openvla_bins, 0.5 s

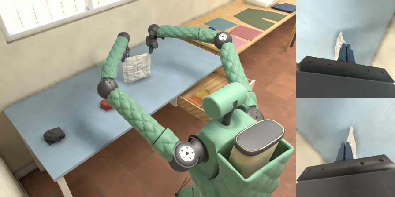R 21 -377 1918, -11 60 79, 50 72 -48, 2. L -193 -293 1822, -11 61 79, -50 -72 48, 2. Base. Camera 2031, -1 -75 -66

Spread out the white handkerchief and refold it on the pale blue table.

147 173 125 136 125 131 12 147 173 125 137 126 133 13 128 128 128
